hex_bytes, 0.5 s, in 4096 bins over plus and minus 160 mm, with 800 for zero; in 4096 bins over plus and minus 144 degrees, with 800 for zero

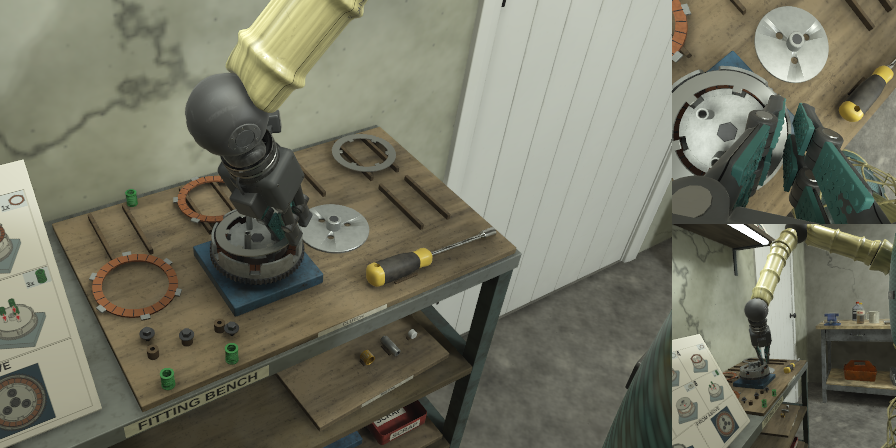R -21 633 740, 29 90 32, 88 -11 -47, 11. Base. Camera 747, 4 65 76, 100 -6 0

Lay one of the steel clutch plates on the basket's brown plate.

7D7811865800800800F15800800800
